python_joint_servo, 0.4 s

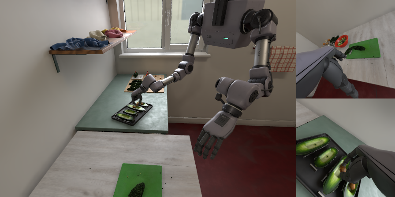R joints 17 -8 63 -41 -61 64, 554 -270 68, -1 0 -100, 66 -75 0, 7, tips 15 30 124, 22 60 125, 5 45 63, -12 43 56, -28 40 51. L joints 23 24 88 24 -74 -1, 592 425 239, 0 0 -100, -100 0 0, 96, tips 15 12 123, 26 -105 124, 5 -106 125, -16 -106 122, -40 -102 103. Torso joints 585. Base. Camera 1002 683 674, -44 -76 -47, -86 51 -3
right.servo_j([0.296, -0.146, 1.104, -0.724, -1.067, 1.117])
right.gripper.move(0.007)
right.move_thumb(0.015, 0.030, 0.124)
right.move_index(0.022, 0.060, 0.125)
right.move_middle(0.005, 0.045, 0.063)
right.move_ring(-0.012, 0.043, 0.056)
right.move_little(-0.028, 0.040, 0.051)
left.servo_j([0.400, 0.412, 1.538, 0.415, -1.295, -0.014])
left.gripper.move(0.096)
left.move_thumb(0.015, 0.012, 0.123)
left.move_index(0.026, -0.105, 0.124)
left.move_middle(0.005, -0.106, 0.125)
left.move_ring(-0.016, -0.106, 0.122)
left.move_little(-0.040, -0.102, 0.103)
torso.move(0.585)
base.move(0.000, 0.000, 0.000)

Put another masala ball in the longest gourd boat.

right.servo_j([0.293, -0.143, 1.103, -0.719, -1.058, 1.125])
right.gripper.move(0.000)
right.move_thumb(0.017, 0.042, 0.121)
right.move_index(0.021, 0.050, 0.122)
right.move_little(-0.027, 0.040, 0.051)
left.servo_j([0.400, 0.412, 1.538, 0.416, -1.295, -0.014])
